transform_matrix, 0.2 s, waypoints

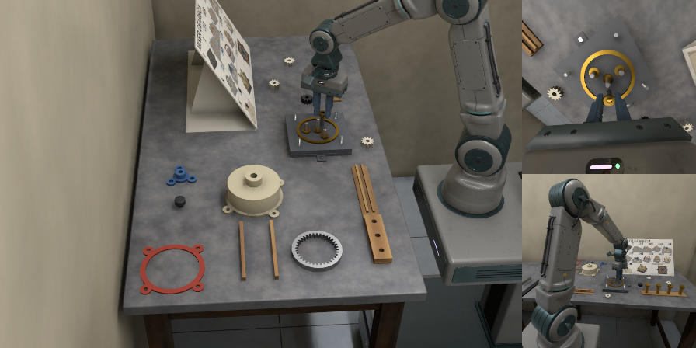R 417 -218 67, 0 0 -100, 87 -50 0, 20. Base. Camera 657 1277 1161, -4 -75 -66, -100 5 0
matrix: 0.496 0.868 -0.002 0.417 0.868 -0.496 -0.001 -0.218 -0.002 -0.001 -1.000 0.067; gripper: 0.020
base: 0.000 0.000 0.000

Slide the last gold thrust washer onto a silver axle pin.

matrix: 0.496 0.868 -0.002 0.417 0.868 -0.496 -0.001 -0.217 -0.002 -0.001 -1.000 0.064; gripper: 0.017
